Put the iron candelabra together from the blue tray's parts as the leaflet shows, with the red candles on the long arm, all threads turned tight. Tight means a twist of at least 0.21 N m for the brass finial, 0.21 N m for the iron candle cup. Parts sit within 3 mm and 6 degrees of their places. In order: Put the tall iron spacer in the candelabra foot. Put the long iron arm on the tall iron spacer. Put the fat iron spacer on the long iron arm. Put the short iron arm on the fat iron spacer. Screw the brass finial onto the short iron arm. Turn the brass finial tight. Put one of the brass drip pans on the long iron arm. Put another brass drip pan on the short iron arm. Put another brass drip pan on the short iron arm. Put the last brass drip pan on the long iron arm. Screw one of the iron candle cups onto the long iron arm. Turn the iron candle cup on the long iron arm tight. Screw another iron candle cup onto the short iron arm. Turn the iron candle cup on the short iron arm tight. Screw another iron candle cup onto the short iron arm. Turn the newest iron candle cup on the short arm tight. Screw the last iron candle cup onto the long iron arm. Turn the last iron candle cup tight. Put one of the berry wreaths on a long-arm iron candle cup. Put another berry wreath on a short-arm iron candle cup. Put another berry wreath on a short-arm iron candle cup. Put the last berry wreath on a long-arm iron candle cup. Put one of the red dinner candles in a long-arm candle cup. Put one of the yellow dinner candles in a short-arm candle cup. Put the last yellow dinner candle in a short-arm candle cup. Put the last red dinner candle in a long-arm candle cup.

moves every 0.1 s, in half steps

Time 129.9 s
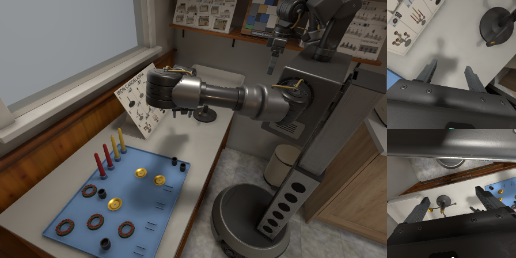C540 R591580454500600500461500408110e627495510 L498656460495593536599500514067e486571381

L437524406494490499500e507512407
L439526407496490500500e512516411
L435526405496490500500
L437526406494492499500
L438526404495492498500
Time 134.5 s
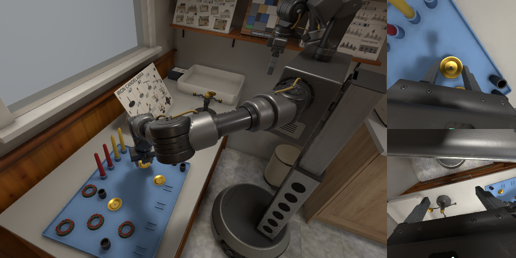C540 R591580454500600500461500408110e627495510 L460681405490597524593500536052e495583343

L546466602
L547470600
L547470600
Re500502500 L549468601e476482582
L548468603e479478589
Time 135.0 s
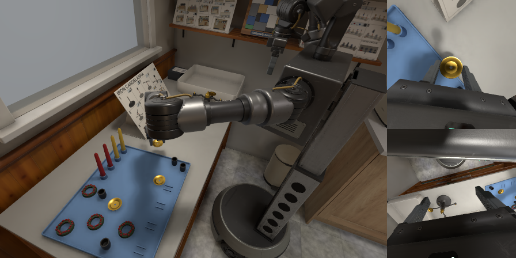C540 R591580454500600500461500408110e626495510 L472673432490597524593500536052e488580361

L548468603
L547470600499500497500
L548468603
L548470603
L546470602
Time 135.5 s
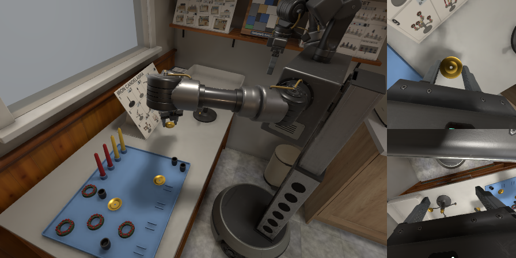C540 R591580454500600500461500408110e627496510 L485665459491597523593500536051e486575386

L547470600e511476606
L548468603
L548468603
L549470601
L546468602
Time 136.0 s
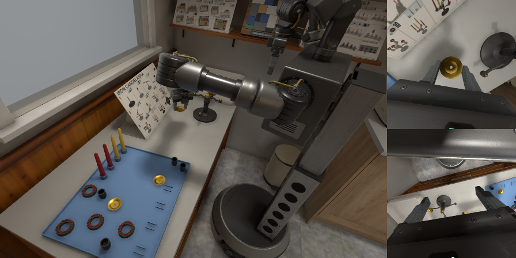C540 R591580454500600500461500408110e627495510 L497657485492597523593499536051e491570413

L547470600
L547470600
L549470601
L547470600
L545474595
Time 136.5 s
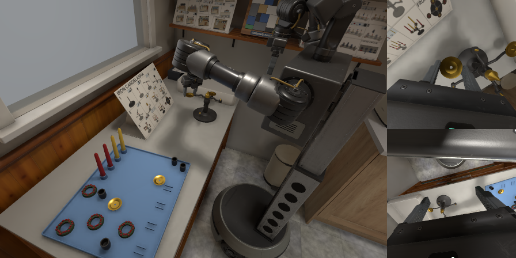C540 R591580454500600500461500408110e627495510 L510649512492597523593499536051e504567438

L539484583
L531496567
L520510542
L509518519
L502518505
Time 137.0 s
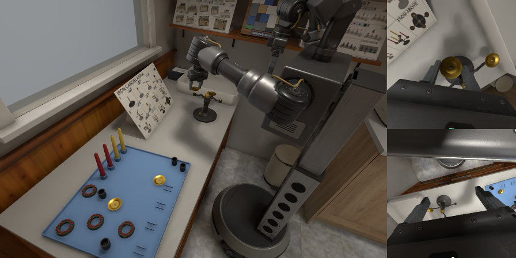C540 R591580454500600500461500408110e627495510 L517650527491597523593500536051e516568452

L500512500
hold
L500500500
hold
hold
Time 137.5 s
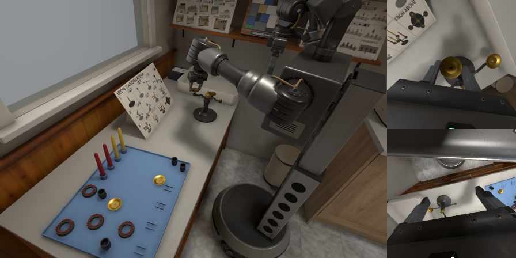C540 R591580454500600500461500408110e627495510 L517651527491597523593500536051e516569452

L500500500
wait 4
L498502499
L498504499
L501508498
L501510498
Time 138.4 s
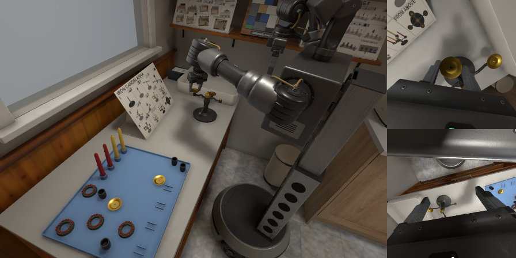C540 R591580454500600500461500408110e627495510 L517653527491597523593500536051e516570452

L500510500
L500508500
L500508500
L500510500
L500510500
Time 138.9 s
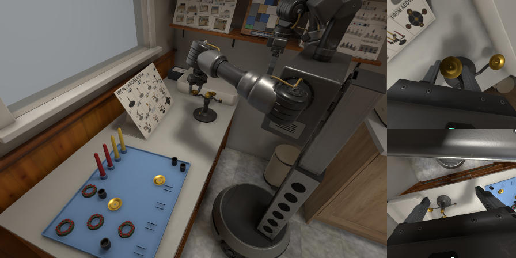C540 R591580454500600500461500408110e627495510 L517655527491597523593500536051e516572453

L500506500
L500502500
hold
L500502500498500499500
hold
hold
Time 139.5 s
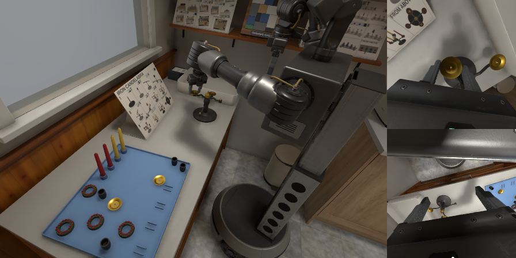C540 R591580454500600500461500408110e627495510 L517656527491597523593500536051e516572453

hold
L500500500
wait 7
L500500500500500500516
hold
hold
hold
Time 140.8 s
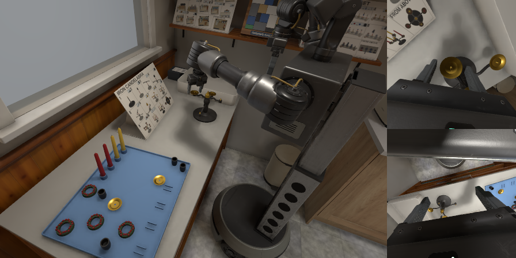C540 R591580454500600500461500408110e627495510 L517656527492597523593500536067e516572453

L502498496
L506492483
L509486467
L510482449498500499500
L504482432496500498500
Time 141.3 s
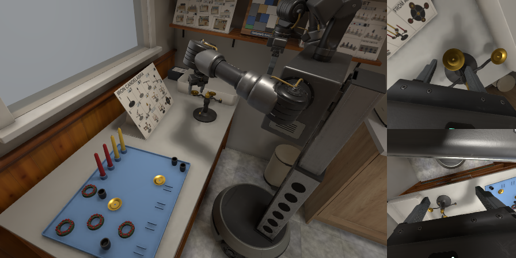C540 R591580454500600500461500408110e627495510 L518653521491597522593500536067e511570448

L496486412495500498500
L484492399495500498500
L472500393495500498500
L463508393495500498500
L456514394495500498500
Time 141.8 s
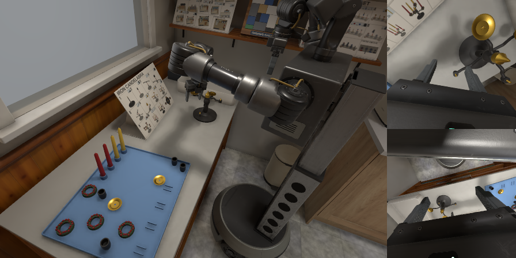C540 R591580454500600500461500408110e627495510 L513652495493598519593500536067e497568428

L452516397493500497500
L449518398493500497500e466500410
L450520401495500498500
L451522399495500498500
L456524399495500498500
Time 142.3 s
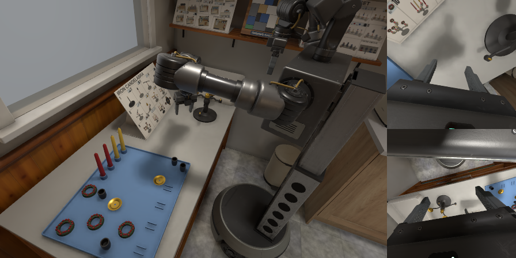C540 R591580454500600500461500408110e627496510 L500657469495599514593500536067e488570404

L457524395494500499500
L459522396494500499500
L462522395495500498500
L467524393495500498500
L472524393495500498500e506508408
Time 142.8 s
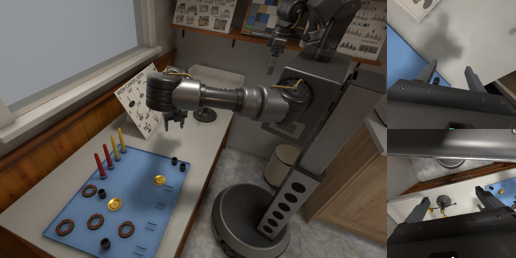C540 R591580454500600500461500408110e627496510 L489663441496599509593500536067e486574378

L472522393495500498500
L474522392495500498500
L476522393494500499500
L479522392494500499500
L479524392495500498500
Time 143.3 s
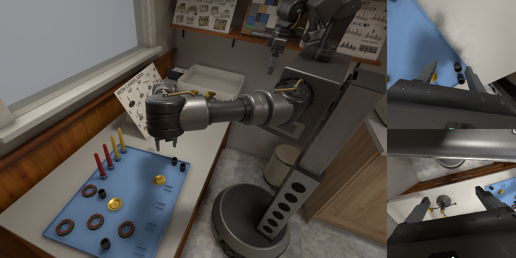C540 R591580454500600500461500408110e627496510 L483669413498600505593500536067e490577354

L481526392495500498500
L483526398495500498500e531508435
L484528414
L487530433496500500500
L493530457
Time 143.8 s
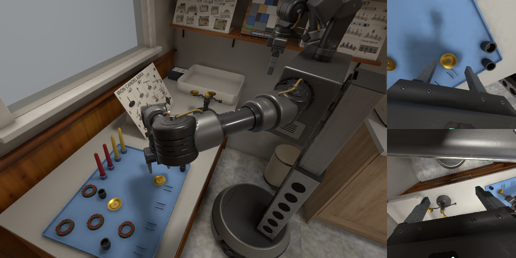C540 R591580454500600500461500408110e627495510 L478677388500600501593500536067e498580337

L497524483
L501516494
L501510498
hold
hold
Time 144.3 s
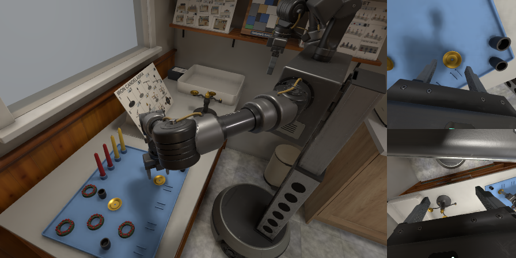C540 R591580454500600500461500408110e627495510 L478681386500600500593500536067e498582337

hold
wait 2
L501508503
L501518503
L502528501
L501532503
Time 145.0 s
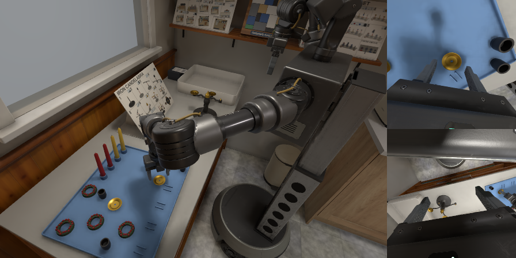C540 R591580454500600500461500408110e627495510 L478684386500600500593500536067e497583338

L502530501
L502526501
L501520498
L500512500
L500506500
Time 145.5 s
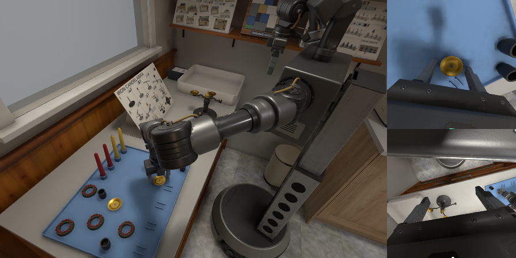C540 R591580454500600500461500408110e627495510 L478690386500600500593500536067e497586340

hold
hold
L500500500500500500475
hold
hold
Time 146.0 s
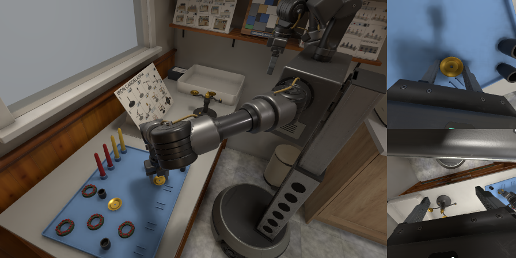C540 R591580454500600500461500408110e627495510 L478691386500600500593500536053e497586340

hold
hold
hold
L501484503
L505468504
L515452516
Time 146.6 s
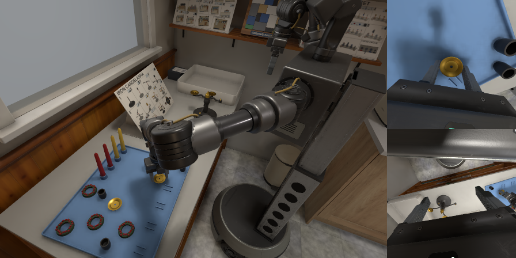C540 R591580454500600500461500408110e627495510 L479687387500600500593500536052e497585339

L526448529
L541448549e485476524
L555452567
L566458578498500499500
L569466581
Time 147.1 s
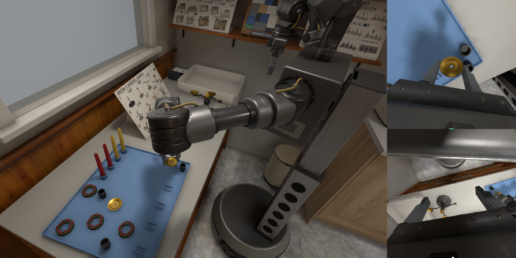C540 R591580454500600500461500408110e627495510 L492674402499600500593501536052e493580346

L570472584
L570474584e471482594
L571474587e474480607
L569476586499500497500e480472616
L567476590e489462627
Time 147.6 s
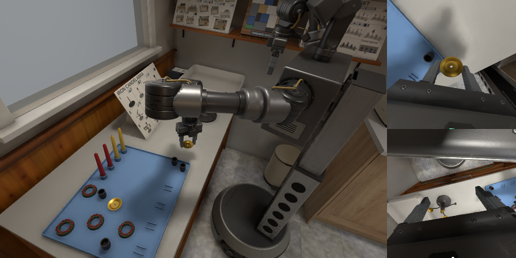C540 R591580454500600500461500408110e627496510 L510668425500600499593500536052e486575372

L563474590e498464626
L562474592e505472621
L560474591e515476618
L557476592e523476615
L557474594
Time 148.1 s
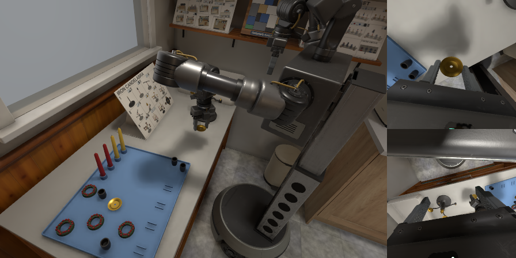C540 R591580454500600500461500408110e627496510 L526661449500600499593500536052e489567405

L557476594
L554474595e549464605
L551474596e556458600
L550474597500500500500e556468591
L549476597e555482582
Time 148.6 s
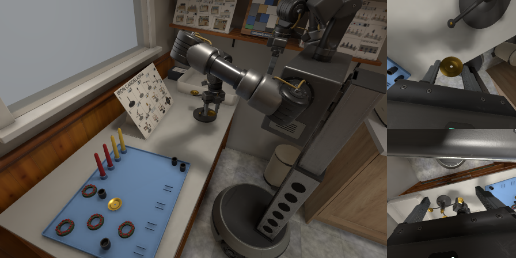C540 R591580454500600500461500408110e627495510 L540654474500600498593500536052e502559432

L546474598
L545476599
L546476598
L544478597
L539482592
